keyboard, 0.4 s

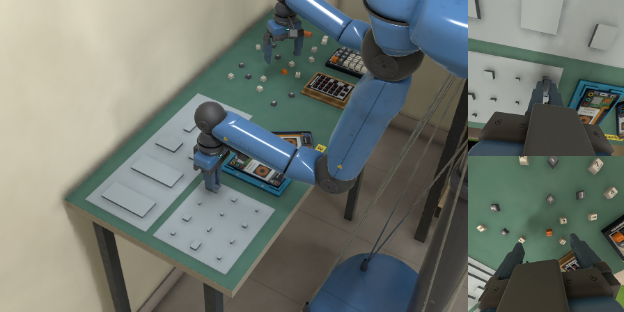R 150 1161 1609, 0 100 0, 92 0 39, 94. L -58 1201 1104, 0 100 0, 54 0 84, 15. Base. Camera 2128, 0 71 71, 100 0 0

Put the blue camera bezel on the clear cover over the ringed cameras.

L> d31 r16 w37 x5
